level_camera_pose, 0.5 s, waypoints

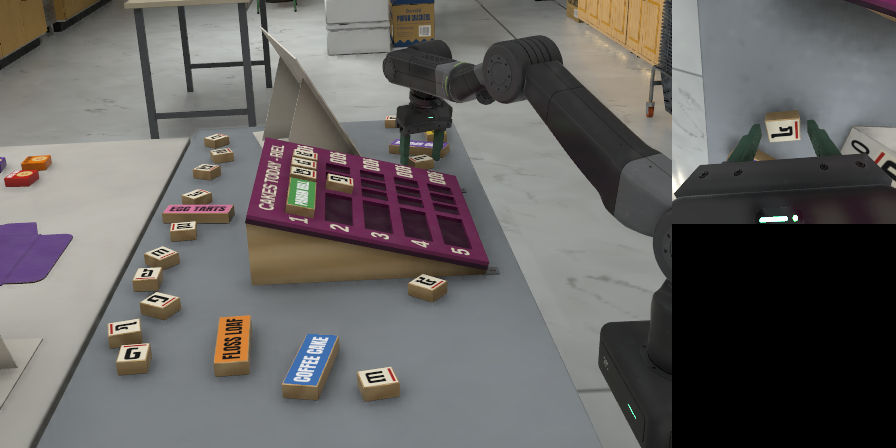R 152 599 1836, -8 98 19, -92 0 -38, 66. Base. Camera 1424, -2 38 93, 100 5 0
R538650709492598519408500462066 B500500500

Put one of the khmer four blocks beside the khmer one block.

R538650709492598519408500462034
